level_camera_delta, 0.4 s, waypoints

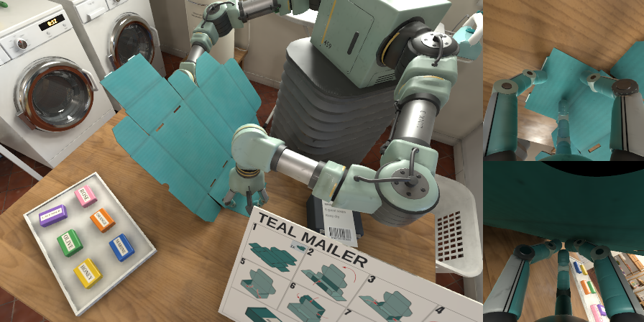R -92 521 482, 33 -3 -94, -88 -38 -30, 5, tips 0 -11 147, 9 6 147, -9 5 146. L 38 628 322, 0 100 0, -82 0 -57, 55, tips 0 35 147, 30 -17 147, -31 -18 147. Base. Camera 1466, 4 81 58, 100 -5 0

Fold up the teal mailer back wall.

R534500576475492468501t500500499i501500500m499500500 L501508500500500500503t500501500i500500501m496499501 B500500500
